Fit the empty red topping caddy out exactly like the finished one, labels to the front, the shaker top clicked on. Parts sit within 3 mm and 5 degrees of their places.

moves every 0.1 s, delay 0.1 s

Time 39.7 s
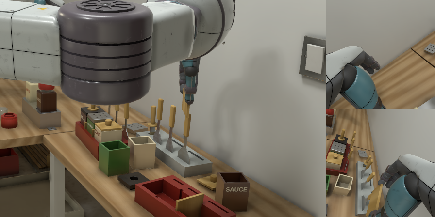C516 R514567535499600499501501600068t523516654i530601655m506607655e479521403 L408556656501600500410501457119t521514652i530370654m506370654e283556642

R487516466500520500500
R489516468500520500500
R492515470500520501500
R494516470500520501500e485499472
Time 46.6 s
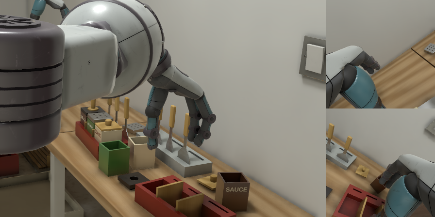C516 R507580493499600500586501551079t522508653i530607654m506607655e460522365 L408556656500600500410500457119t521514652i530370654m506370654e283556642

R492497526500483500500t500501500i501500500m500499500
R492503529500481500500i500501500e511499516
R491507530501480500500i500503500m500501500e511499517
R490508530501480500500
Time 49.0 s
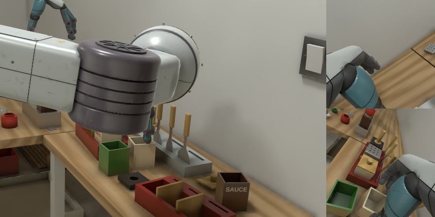C516 R488598553499600499467500594076t522510653i530606654m506606654e482536418 L408556656500600500410500457119t521514652i530370654m506370654e283556642

hold
R501503500t500503500i500496500m500497500
R500506500i500498500m500499500
R500511499t500508500i500495500m500497500
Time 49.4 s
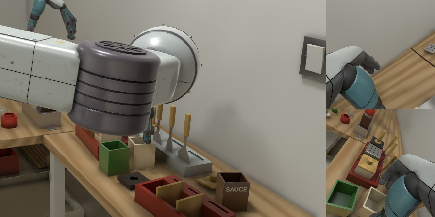C516 R488599553499600499467500595073t522511653i530604654m506605654e482536418 L408556656500600500410501457119t521514652i530370654m506370654e283556642

R500513499500499499500t500502500i500499500
R500513499t500503500i500496500
R500509500t500498500i500501500
R500505499
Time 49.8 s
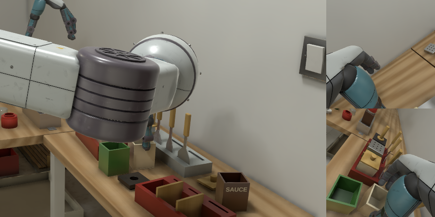C516 R488604553499600499467500594066t522515653i530601655m506603654e481538418 L408556656500600500410500457119t521514652i530370654m506370654e283556642

Ri500501500
hold
hold
Rt501509500i500493500m500494500
Rt501510500m499495501
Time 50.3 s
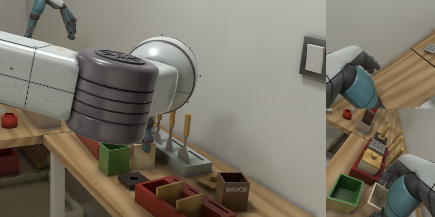C516 R488604552499600499467500594068t522514653i530602655m506603654e481539418 L408556656500600500410501457119t521514652i530370654m506370654e283556642

Rt501509500i501494500m500495501
Ri501494501m500494501
Rt501506500m500494500
Ri500494500m500493499
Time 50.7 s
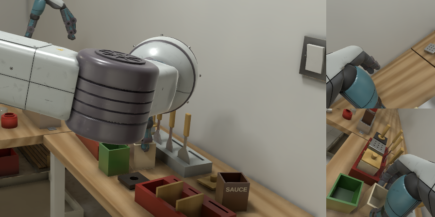C516 R488604552499600499467500594056t523521654i530597655m506598655e481539418 L408556656500600500410500457119t521514652i530370654m506370654e283556642

Rt501507499i500493499
Rm500495499
Rt500508499
Ri500495500
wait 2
R500492500
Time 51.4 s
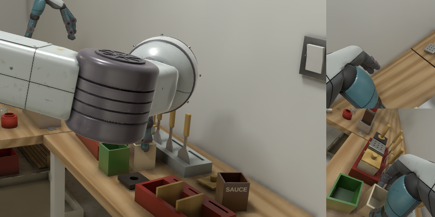C516 R488604552499600499467500594054t523520654i531594656m506594655e481539418 L408556656500600500410501457119t521514652i530370654m506370654e283556642

R500482500500501500500e501489498
R500466499501502500500e502481495
R501456496500504500500e501478491
R504457490500510500500e499478483
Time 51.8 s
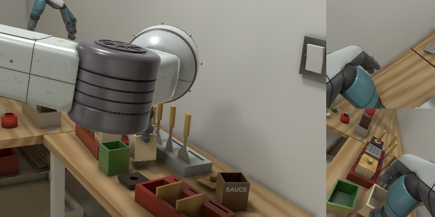C516 R488598552499600500468500595054t523520654i531594656m506594655e481535417 L408556656500600500410501457119t521514652i530370654m506370654e283556642

R507464484500516500500e497477476
R508477480500520500500e495481471
R508484480500520500500e494485472
R508489481501520500500e493488473
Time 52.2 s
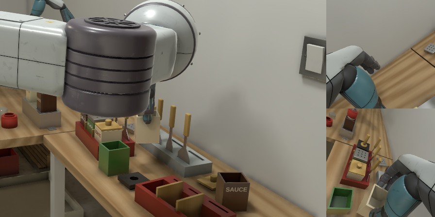C516 R491583546500600500490500600054t523520654i531594656m506594655e480527409 L408556656501600500410501457119t521514652i530370654m506370654e283556642

R508493481500520500500e493490475
R508496481500520500500e493492477
R508496481500520500500e493493478
R508498480500520500500
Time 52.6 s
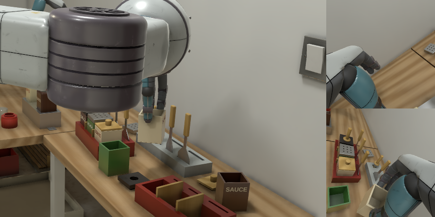C516 R494580538500600500518500598054t523520654i531594656m505594655e478522399 L408556656501600500410501457119t521514652i530370654m506370654e283556642

R508498480500520500500
R508498481500520500500
R508498481500520500500
R508498481500520500500
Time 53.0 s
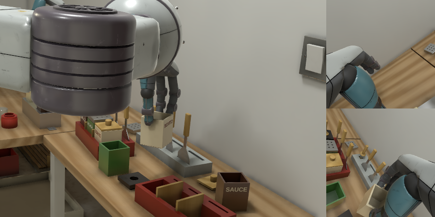C516 R497579531500600500542500591054t523520654i531594656m505594655e475521392 L408556656501600500410501457119t521514652i530370654m506370654e283556642

R508498480500520500500e495496489
R508498480500520500500
R508498480499520500500
R508498481499520500500
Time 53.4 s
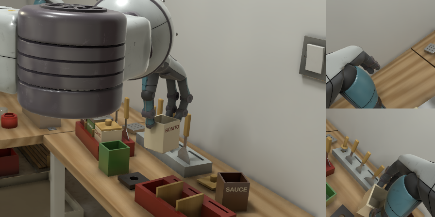C516 R501579522499600501568500573054t523520654i531594656m505594655e473521386 L408556656500600500410500457119t521514652i530370654m506370654e283556642

R508499482499520500500
R508499481500520500500
R508498481500520499500e498497496
R508498480499520499500e499496498
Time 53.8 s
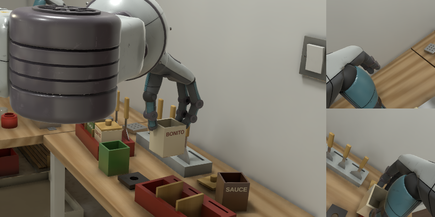C516 R504578514499600501586500551054t523520654i531594656m505594655e471521384 L408556656500600500410500457119t521514652i530370654m506370654e283556642

R508498481499519500500e499496498
R508498481499519500500
R508498482499520500500
R508499481499520500500
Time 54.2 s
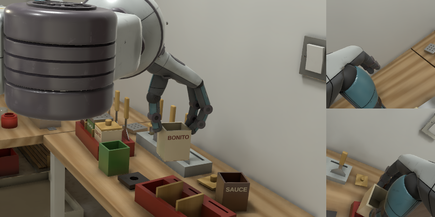C516 R508578506500600501597500526054t523520654i531594656m505594655e470520382 L408556656501600500410501457119t521514652i530370654m506370654e283556642

R508499481499520500500
R508499481499520500500
R508498482499520500500e502497503
R508498481499520500500e502496503
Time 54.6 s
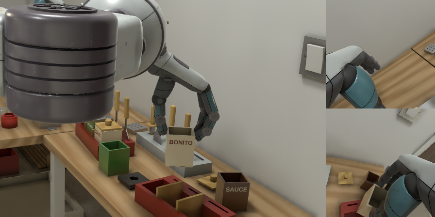C516 R511577499500600501600500498054t523520654i531594656m505594655e471521382 L408556656500600500410500457119t521514652i530370654m506370654e283556642

R508498481500520501500e501497502
R508499481500520501500e502499505
R509498481499520500500
R508500481499520500500
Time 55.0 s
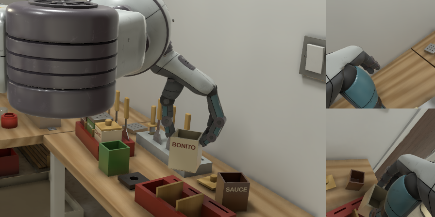C516 R514576491500600501595501470054t523520654i531594656m505594655e471519383 L408556656501600500410501457119t521514652i530370654m506370654e283556642

R508499481499520500500
R508500481499520501500
R508503481499520501500
R509504481499520500500e502500504
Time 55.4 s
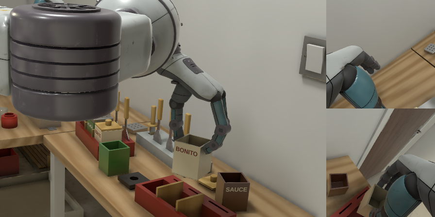C516 R518577483500600501583501444054t523520654i531594656m505594655e471521384 L408556656500600500410501457119t521514652i530370654m506370654e283556642

R509507481499520500500e502495504
R508513482500519500500e502491505
R507520484500517500500e502491505
R504522490500511500500e502493505
